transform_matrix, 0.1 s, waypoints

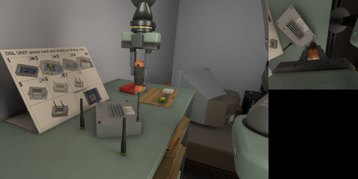R 447 129 218, 0 0 -100, -100 -9 0, 31. Base. Camera 228 651 322, 39 -88 -28, -91 -42 4
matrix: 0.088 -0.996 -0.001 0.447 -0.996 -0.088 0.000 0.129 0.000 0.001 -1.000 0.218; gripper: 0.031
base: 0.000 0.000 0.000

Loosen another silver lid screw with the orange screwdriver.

matrix: 0.367 -0.930 0.000 0.447 -0.930 -0.367 0.000 0.130 0.000 0.000 -1.000 0.216; gripper: 0.022
base: 0.000 -0.001 0.000
